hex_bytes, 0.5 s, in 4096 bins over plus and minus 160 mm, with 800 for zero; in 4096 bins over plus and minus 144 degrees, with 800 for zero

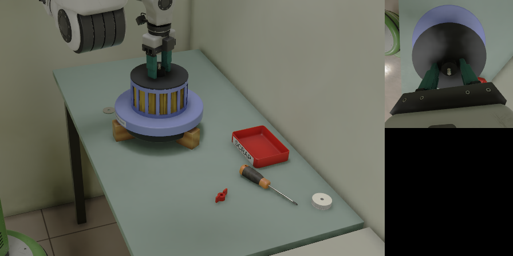R -73 782 1532, 1 100 0, 63 0 78, 52. Base. Camera 998, 2 54 84, 100 -3 0

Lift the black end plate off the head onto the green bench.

8067F7805800800800BA5800800800
